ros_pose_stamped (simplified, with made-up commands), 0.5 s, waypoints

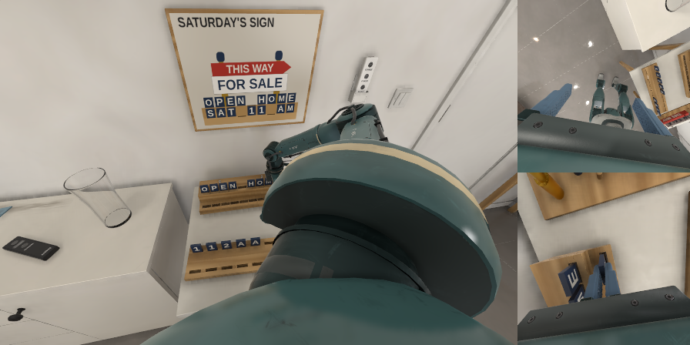R 298 -595 77, -12 -11 -99, -67 75 0, 7. L 383 164 541, 0 0 -100, 0 -100 0, 110. Base. Head -58 40. Camera 74 -72 649, 41 -65 -64, -85 -53 0
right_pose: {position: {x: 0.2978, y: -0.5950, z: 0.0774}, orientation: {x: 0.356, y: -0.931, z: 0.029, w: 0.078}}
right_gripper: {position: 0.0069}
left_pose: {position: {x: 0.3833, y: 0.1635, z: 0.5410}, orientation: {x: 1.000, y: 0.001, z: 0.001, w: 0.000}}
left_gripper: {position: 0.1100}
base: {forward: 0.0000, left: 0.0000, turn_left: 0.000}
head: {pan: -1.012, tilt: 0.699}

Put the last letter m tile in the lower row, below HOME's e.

right_pose: {position: {x: 0.2983, y: -0.5939, z: 0.0678}, orientation: {x: 0.355, y: -0.931, z: 0.029, w: 0.078}}
right_gripper: {position: 0.0000}
left_pose: {position: {x: 0.3835, y: 0.1635, z: 0.5405}, orientation: {x: 1.000, y: 0.001, z: 0.001, w: 0.000}}
base: {forward: -0.0003, left: 0.0000, turn_left: 0.000}
head: {pan: -1.009, tilt: 0.698}
